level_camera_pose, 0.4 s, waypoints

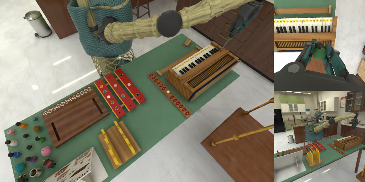R 598 528 727, -1 100 0, 95 1 31, 30. Base. Camera 890, -1 87 49, 100 1 0
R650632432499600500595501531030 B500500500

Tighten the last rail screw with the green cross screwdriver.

R663633441500600500557500582000
